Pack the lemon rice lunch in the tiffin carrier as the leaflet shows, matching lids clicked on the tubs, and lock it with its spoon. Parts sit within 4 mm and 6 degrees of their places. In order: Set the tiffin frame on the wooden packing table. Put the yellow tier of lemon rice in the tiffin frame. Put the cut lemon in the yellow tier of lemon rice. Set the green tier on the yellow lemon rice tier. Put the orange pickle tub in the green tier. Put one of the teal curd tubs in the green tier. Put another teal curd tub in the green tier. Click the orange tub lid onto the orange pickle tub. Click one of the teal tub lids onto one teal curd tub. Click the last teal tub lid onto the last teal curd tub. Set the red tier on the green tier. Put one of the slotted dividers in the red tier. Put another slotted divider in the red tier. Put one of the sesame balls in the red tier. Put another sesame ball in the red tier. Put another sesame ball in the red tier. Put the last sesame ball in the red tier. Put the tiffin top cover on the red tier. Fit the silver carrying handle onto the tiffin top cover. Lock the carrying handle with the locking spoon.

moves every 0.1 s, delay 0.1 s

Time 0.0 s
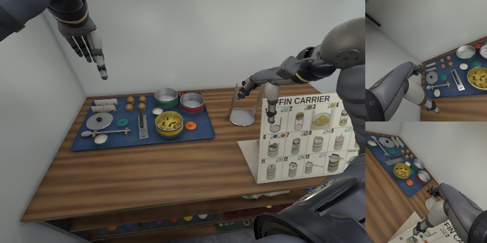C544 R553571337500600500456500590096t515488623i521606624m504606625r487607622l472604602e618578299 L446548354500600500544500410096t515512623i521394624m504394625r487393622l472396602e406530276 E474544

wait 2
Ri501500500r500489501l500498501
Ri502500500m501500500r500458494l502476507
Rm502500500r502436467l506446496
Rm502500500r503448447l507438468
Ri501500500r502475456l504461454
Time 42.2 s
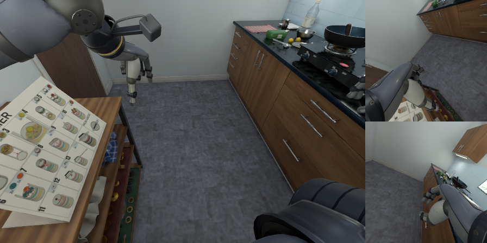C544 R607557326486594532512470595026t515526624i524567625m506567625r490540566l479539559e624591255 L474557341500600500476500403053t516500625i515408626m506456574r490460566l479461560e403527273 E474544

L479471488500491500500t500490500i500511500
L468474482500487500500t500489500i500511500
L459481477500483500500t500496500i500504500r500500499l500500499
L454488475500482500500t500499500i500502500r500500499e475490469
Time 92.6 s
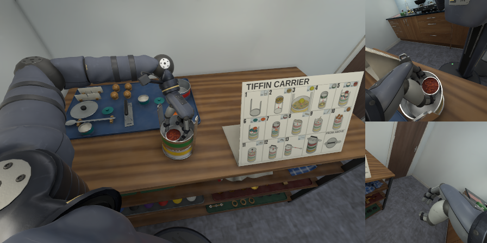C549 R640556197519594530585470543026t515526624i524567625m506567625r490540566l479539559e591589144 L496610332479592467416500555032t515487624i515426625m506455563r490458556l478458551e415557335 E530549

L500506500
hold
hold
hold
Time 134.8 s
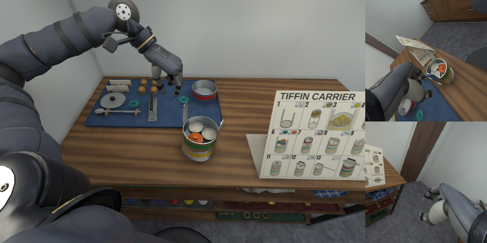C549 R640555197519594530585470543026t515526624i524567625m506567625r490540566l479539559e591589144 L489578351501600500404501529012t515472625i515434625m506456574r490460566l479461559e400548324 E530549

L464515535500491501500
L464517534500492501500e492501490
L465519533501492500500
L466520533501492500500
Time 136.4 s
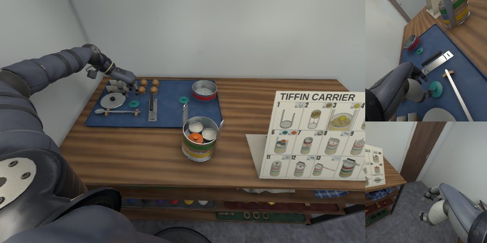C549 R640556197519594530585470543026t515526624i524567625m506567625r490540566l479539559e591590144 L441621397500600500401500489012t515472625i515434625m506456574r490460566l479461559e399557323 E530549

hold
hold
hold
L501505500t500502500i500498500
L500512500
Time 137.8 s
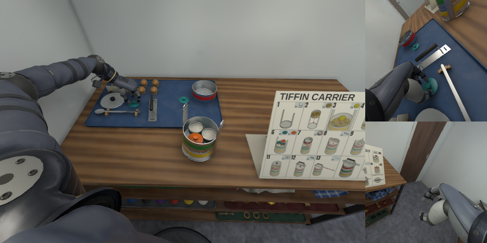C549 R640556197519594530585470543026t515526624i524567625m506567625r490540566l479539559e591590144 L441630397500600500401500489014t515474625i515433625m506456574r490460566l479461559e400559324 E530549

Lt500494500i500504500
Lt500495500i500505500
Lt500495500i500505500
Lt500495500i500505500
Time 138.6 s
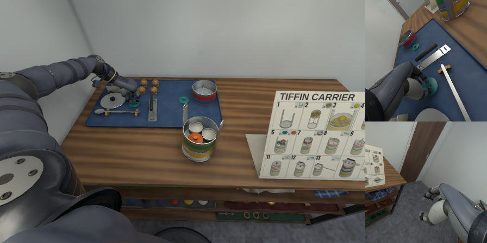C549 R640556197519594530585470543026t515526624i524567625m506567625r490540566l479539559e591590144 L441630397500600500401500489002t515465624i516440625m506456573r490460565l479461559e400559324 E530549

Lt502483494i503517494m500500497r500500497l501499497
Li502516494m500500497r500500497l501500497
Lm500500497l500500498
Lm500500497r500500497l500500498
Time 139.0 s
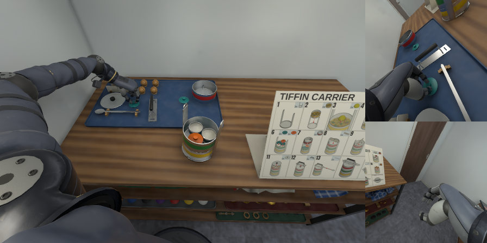C549 R640556197519594530585470543026t515526624i524567625m506567625r490540566l479539559e591590144 L441630397500600500401500489001t515465624i516441625m506456569r490460561l479461555e400559324 E530549

L500496500
L500489499m500500497r500499497l500499498
L503479497
L509469494500499500500m500500497r500499498l500499498
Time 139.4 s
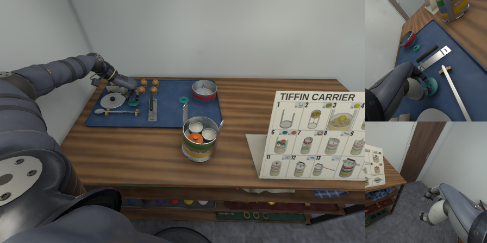C549 R640556197519594530585470543026t515526624i524567625m506567625r490540566l479539559e591590143 L441627397500600500401500489002t515465624i516441625m506456566r490460558l479460553e400559324 E530549

L516463489
L522460483m500499497r500499499l500499499
L527460479
L530462478499499500500
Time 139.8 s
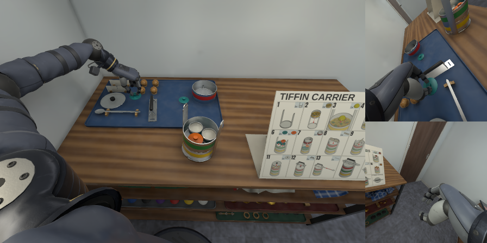C549 R640556197519594530585470543026t515526624i524567625m506567625r490540566l479539559e591590144 L450609390500600501401500488002t515465624i516441625m506455563r490458557l478459551e394554319 E530549

L532465476r499499499l500499500
L534467475
L535470474500499500500
L536471474
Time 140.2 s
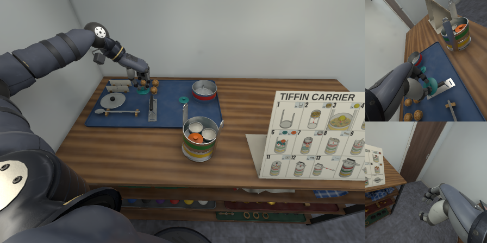C549 R640556197519594530585470543026t515526624i524567625m506567625r490540566l479539559e591590144 L464594379500600500401500487002t515465624i516441625m506455563r490458556l478458551e393552317 E530549

Re501500500 L537472473e503493504
L538474472
L538476472499499499500
L539478471
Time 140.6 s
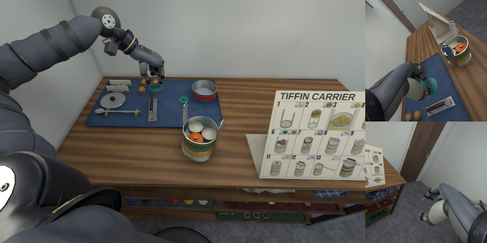C549 R640555197519594530585470543026t515526624i524567625m506567625r490540566l479539559e591589144 L480583367500600500401500486002t515465624i516441625m506455563r490458556l478458551e395549320 E530549

L539480471500499500500
L540481471500499500500
L541485470e520487516
L542489469
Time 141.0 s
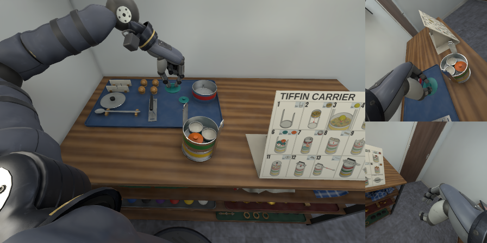C549 R640555197519594530585470543026t515526624i524567625m506567625r490540566l479539559e591589144 L496575356500600500401500485002t515465624i516441625m506455563r490458556l478458551e400547324 E530549

L539496470500499500500
L535506474
L526518481500499499500
L514530489
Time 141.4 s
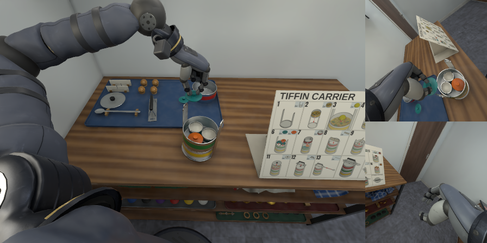C549 R640555197519594530585470543026t515526624i524567625m506567625r490540566l479539559e591589144 L511575345499600500401500484002t515465624i516441625m506455563r490458556l478458551e409543331 E530549

L505539495
L501542499
L500537500
L499527500e498506499
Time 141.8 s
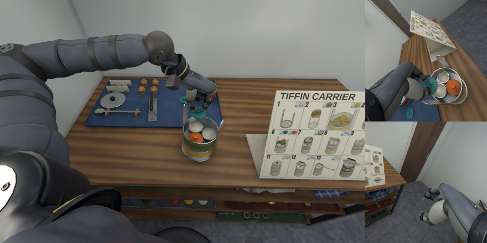C549 R640555197519594530585470543026t515526624i524567625m506567625r490540566l479539559e591589144 L514592342500600500401500483002t515465624i516441625m506455563r490458556l478458551e411547333 E530549

L499516500
L500507500
L500502500
hold
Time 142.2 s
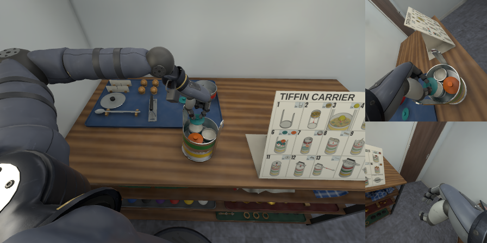C549 R640556197519594530585470543026t515526624i524567625m506567625r490540566l479539559e591590144 L514598342500600500401500483002t515465624i516441625m506455563r490458556l478458551e410550332 E530549

hold
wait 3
L499507500
L499514499500500499500
L499516499
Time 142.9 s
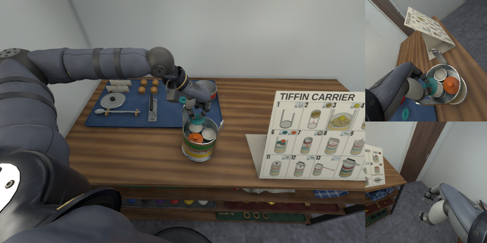C549 R640556197519594530585470543026t515526624i524567625m506567625r490540566l479539559e591590144 L514600343500600500401500483002t515465624i516441625m506455563r490458556l478458551e410551332 E530549

L499513500
L500509501
L500507502
L499507501
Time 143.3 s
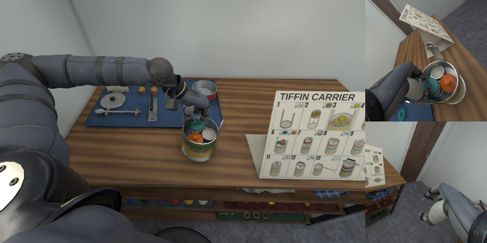C549 R640556197519594530585470543026t515526624i524567625m506567625r490540566l479539559e591590144 L514605343501600500401501483002t515465624i516441625m506455563r490458556l478458551e410552332 E530549

L499507500
L500506500
L500506500
L500507500
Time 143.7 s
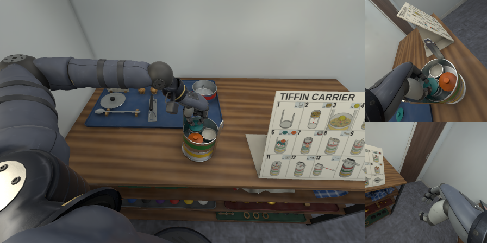C549 R640556197519594530585470543026t515526624i524567625m506567625r490540566l479539559e591590144 L514608343501600500401501483002t515465624i516441625m506455563r490458556l478458551e410553332 E530549

L500508500
L500510500
L500513500
L500513500499500500500
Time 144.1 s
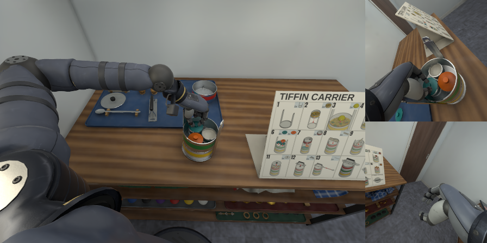C549 R640556197519594530585469543026t515526624i524567625m506567625r490540566l479539559e591590144 L514609343502600501401502483002t515465624i516441625m506455563r490458556l478458551e410554333 E530549

L500511500
L499506501
L499501501
L500500500
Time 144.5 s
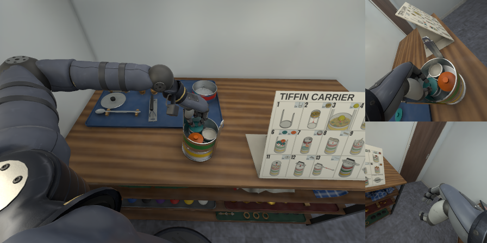C549 R640556197519594530585469543026t515526624i524567625m506567625r490540566l479539559e591590144 L514609343502600500401502483002t515465624i516440625m506455563r490458556l478458551e410554333 E530549

L500500500
hold
L500500500
hold
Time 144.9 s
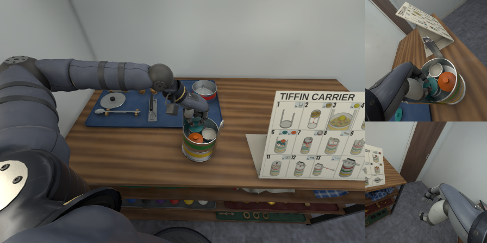C549 R640556197519594530585470543026t515526624i524567625m506567625r490540566l479539559e591590144 L514609343502600500401502483002t515465624i516441625m506455563r490458556l478458551e410554332 E530549

hold
L500499500t501491498i502508498
L500497500t500501500i500501500
Lt500502500i500499500
Lt500503500i499498500
Lt500503500i499496500
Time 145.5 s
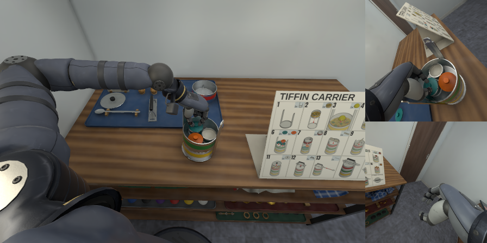C549 R640556197519594530585470543026t515526624i524567625m506567625r490540566l479539559e591590144 L514608343502600500401502483005t515467625i516439626m506455563r490458556l478458551e410553332 E530549

Lt500505500i499495500m500500502r500501502l500501501
Lt500506500m500503504r501503503l501502505
Lt500506500i500498500m500501505r500502506l500501503
Lm500501508r500501504l501502505
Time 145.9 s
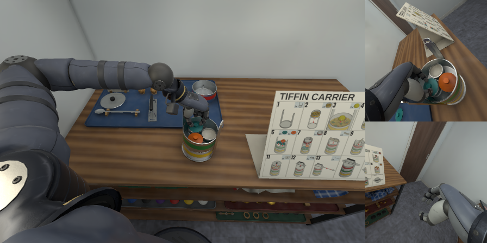C549 R640556197518594530585470543026t515526624i524567625m506567625r490540566l479539559e591590144 L514608343502600500401502483010t515470624i515435625m506456564r490459558l478459553e410553332 E530549

Lt499504500r500500503l501501504
Lm500500505r500500502
Lr500500502
L498499501m500500502r500500502l500500502
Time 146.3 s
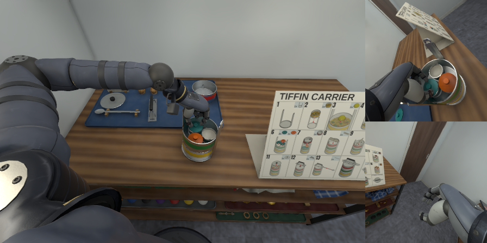C549 R640556197518594530585470543026t515526624i524567625m506567625r490540566l479539559e590590144 L514608343501600500401502483013t516473624i515434626m507457572r490460563l479461558e410553332 E530549

L498494501r500500502
L498487501r500500502
L498482501e498492498
L499479501t498502500e500489499
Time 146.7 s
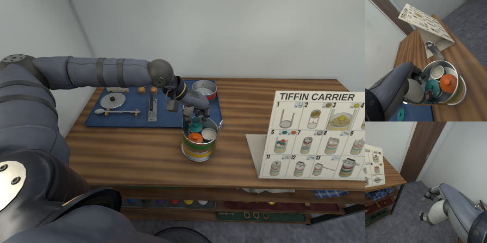C549 R640556197518594530585470543026t515526624i524567625m506567625r490540566l479539559e591590144 L514605343502600500401502483013t516474624i515434626m507457574r490460565l479461560e410553332 E530549

L499477501e499491499
L499476501t498501500
L499472501
L499468500t500498500
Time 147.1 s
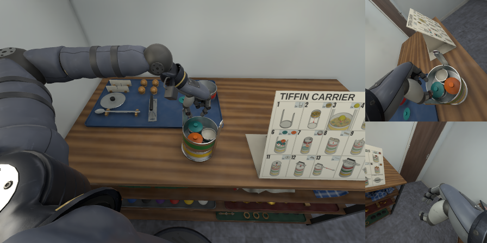C549 R640556197519594530585470543026t515526624i524567625m506567625r490540566l479539559e591590144 L514595343502600500401502483015t514475624i515434626m507457574r490460566l479461560e409549332 E530549

L500466501500499500500t501498500
L500468504500498500500
L498477513499494500500
L496487523499490500500
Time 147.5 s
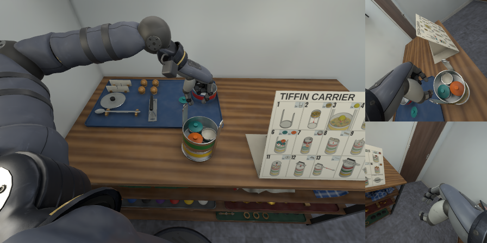C549 R640556197519594530585470543026t515526624i524567625m506567625r490540566l479539559e591590144 L513581344502600500402502481013t515473624i515434626m507457574r490460566l479461560e410545332 E530549

L494497532500486501500
L494505537500483501500
L494511539500481501500e501499501
L493514540500481500500
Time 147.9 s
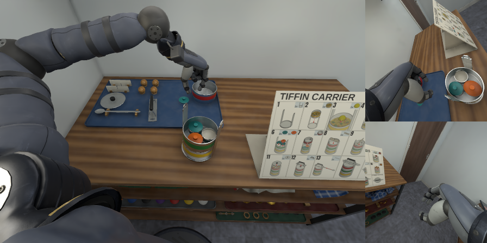C549 R640556197519594530585470543026t515526624i524567625m506567625r490540566l479539559e591590144 L511581358501600500408501460013t515473624i515434626m507457574r490460566l479461560e411545332 E530549

L493516540501482500500
L493520540501482500500
L494522540500481500500
L494524540500481501500
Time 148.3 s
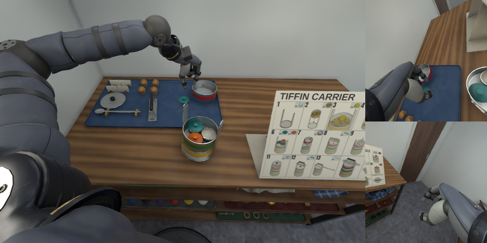C549 R640556197519594530585470543026t515526624i524567625m506567625r490540566l479539559e591590144 L508589378501600500425500433013t515473624i515434626m507457574r490460566l479461560e414546334 E530549

L493527540501482501500
L493531539501482500500
L493535538500482500500e515508508
L494538535500483500500e518508509
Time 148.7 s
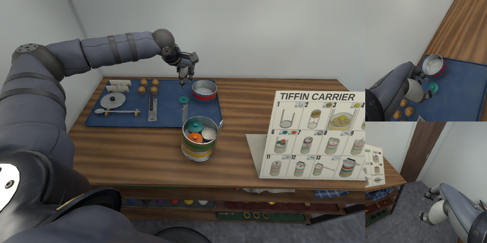C549 R640556197519594530585470543026t515526624i524567625m506567625r490540566l479539559e591590144 L505600393500600500443500418013t515473624i515434626m507457574r490460566l479461560e418549337 E530549

L496539529501487500500e516511508
L497538521501491500500e514513506
L498531512500494500500
L499522505
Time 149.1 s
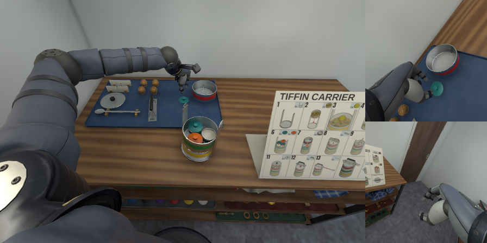C549 R640556197519594530585470543026t515526624i524567625m506567625r490540566l479539559e591590143 L503617404500600500459500409013t515473624i515434626m507457574r490460566l479461560e424553340 E530549

L500511501
L500504499
hold
hold
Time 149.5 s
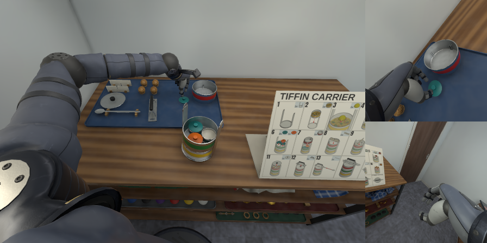C549 R640556197519594530585470543026t515526624i524567625m506567625r490540566l479539559e591590144 L503621405500600500460500408013t515473624i515434626m507457574r490460566l479461560e426556340 E530549

hold
L500506501
L500512500
L500516500
L500516500
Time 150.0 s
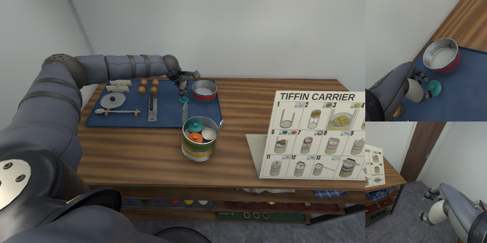C549 R640556197519594530585470543026t515526624i524567625m506567625r490540566l479539559e591590144 L503624405500600500460500408013t515473624i515434626m507457574r490460566l479461560e426557341 E530549

L500513500
L500510500
hold
hold
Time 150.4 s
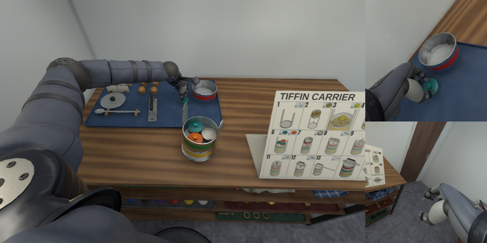C549 R640556197519594530585470543026t515526624i524567625m506567625r490540566l479539559e591590144 L503630405500600499460500408013t515473624i515434626m507457574r490460566l479461560e427559341 E530549

hold
Lt500496500i500505500
Lt500495500
Lt500495500i500506500
Lt500496500i501506500
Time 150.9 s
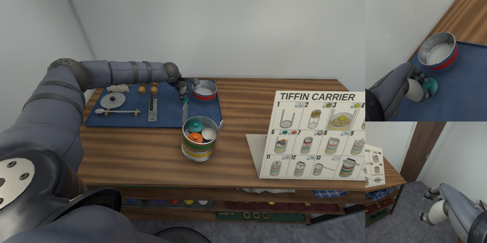C549 R640556197519594530585470543026t515526624i524567625m506567625r490540566l479539559e591590144 L503630405500600500460500408008t515470624i515437626m507457574r490460566l479461560e427559341 E530549

Lt500496500i501506500
Lt500499500i500502500
Lt501493498i501507497l500500499
Lt501487496i502513495m500500497r500500497l501500497
